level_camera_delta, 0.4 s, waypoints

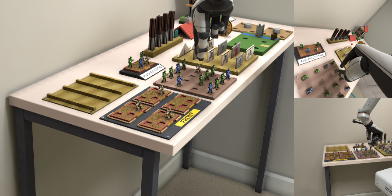R 172 431 1342, 0 100 2, -4 -2 100, 1, tips 22 49 176, 23 81 177, 9 62 104, -14 57 92, -30 56 83. Camera 501, 2 40 92, 100 -5 0

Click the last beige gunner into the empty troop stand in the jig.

R500502502501500500503t500499501i499504501m500500502r500500502l500500501
